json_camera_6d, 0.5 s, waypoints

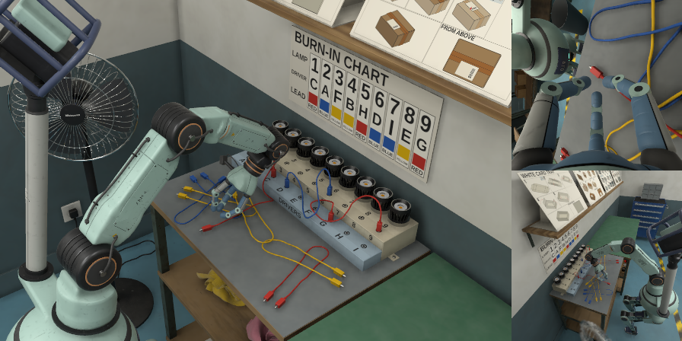R -105 113 1758, -61 76 24, 70 37 61, 20, tips 0 -18 147, 16 9 147, -15 9 147. Base. Camera 1161, 0 -82 -57
{"arm": {"position": [-0.105, 0.113, 1.758], "rotation": [-0.372, -0.542, 0.754, 0.701, 0.368, 0.611], "gripper": 0.020, "thumb": [0.000, -0.018, 0.147], "index": [0.016, 0.009, 0.147], "middle": [-0.015, 0.009, 0.147]}, "base": [0.000, 0.000, 0.000]}

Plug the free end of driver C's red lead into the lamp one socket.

{"arm": {"position": [-0.136, 0.160, 1.772], "rotation": [-0.460, -0.505, 0.730, 0.658, 0.358, 0.662], "gripper": 0.020, "thumb": [0.000, -0.019, 0.147], "index": [0.016, 0.009, 0.147], "middle": [-0.015, 0.009, 0.147]}, "base": [0.000, 0.000, 0.000]}
